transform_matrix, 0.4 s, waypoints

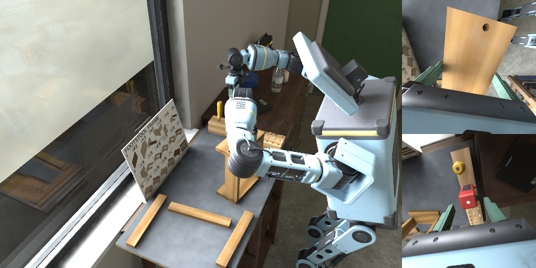R 603 -215 1099, -3 1 -100, 0 -100 -1, 68. L 433 135 1129, 0 0 -100, -98 22 0, 110. Base. Camera 41 1221 2078, 37 -69 -62, -90 -44 -4
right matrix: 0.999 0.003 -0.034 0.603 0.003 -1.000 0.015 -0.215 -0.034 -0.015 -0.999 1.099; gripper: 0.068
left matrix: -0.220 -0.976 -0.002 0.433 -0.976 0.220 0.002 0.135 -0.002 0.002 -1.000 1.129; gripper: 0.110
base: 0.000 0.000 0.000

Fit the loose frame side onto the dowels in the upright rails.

right matrix: 0.999 0.003 -0.035 0.604 0.003 -1.000 0.014 -0.215 -0.035 -0.014 -0.999 1.099
left matrix: -0.219 -0.976 0.000 0.433 -0.976 0.219 0.000 0.135 0.000 -0.001 -1.000 1.110; gripper: 0.100
